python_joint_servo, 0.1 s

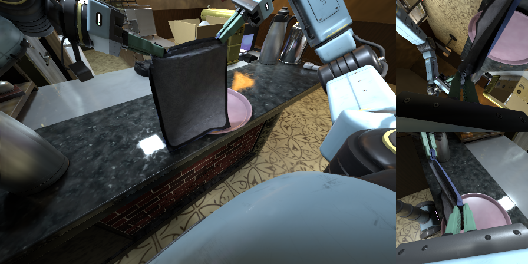R joints 80 70 -38 87 -63 98 -49, 439 -381 1314, 31 64 -70, 95 -28 16, 8. L joints 89 8 -64 78 -61 58 -8, 433 -172 1305, -17 -89 -41, 91 1 -41, 7. Torso joints 364. Camera 88 -47 1398, 58 -40 -71, -57 -82 0
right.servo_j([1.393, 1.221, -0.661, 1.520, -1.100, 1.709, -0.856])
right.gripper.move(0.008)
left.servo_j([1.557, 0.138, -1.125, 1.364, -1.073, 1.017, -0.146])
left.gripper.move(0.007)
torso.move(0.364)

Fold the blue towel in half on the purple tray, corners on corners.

right.servo_j([1.418, 1.274, -0.596, 1.524, -1.076, 1.748, -1.038])
right.gripper.move(0.005)
left.servo_j([1.606, 0.167, -1.132, 1.502, -1.219, 0.872, -0.169])
left.gripper.move(0.006)
